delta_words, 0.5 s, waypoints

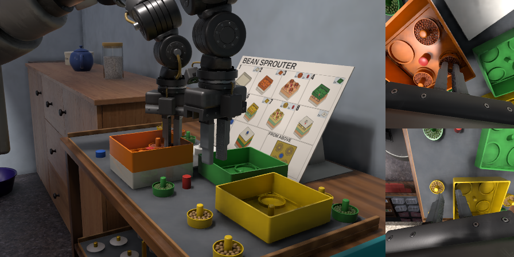R 42 214 658, 0 100 0, 72 0 69, 25. L -44 252 847, 0 100 0, 96 0 -28, 10. Camera 341, 0 24 97, 100 -1 0

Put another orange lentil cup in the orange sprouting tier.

R right 0 L down 6 open 15
